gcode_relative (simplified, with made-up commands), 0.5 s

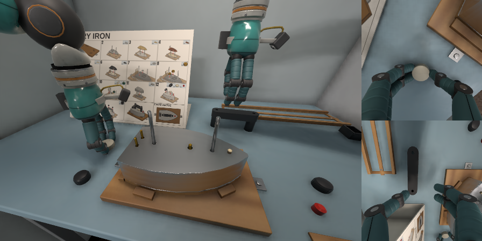R 476 -180 117, 0 1 -100, -97 25 1, 49, tips 0 -33 145, 12 32 147, -12 33 147. L 449 143 16, 0 0 -100, -98 -20 0, 29, tips 0 23 145, 12 -23 146, -12 -23 146. Base. Head -8 32. Camera 196 -12 225, 84 -12 -53, -14 -99 0

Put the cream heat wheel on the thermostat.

T1 G91 G1 X0.0 Y0.0 Z0.0 A0.0 B0.0 C0.0 S48.8
T2 G91 G1 X0.0 Y-0.1 Z40.0 A0.0 B0.0 C0.0 S12.8
T2 M100 (thumb) 0.0 -2.2 -0.8
T2 M100 (index) 0.0 1.7 -0.7
T2 M100 (middle) 0.0 1.7 -0.6
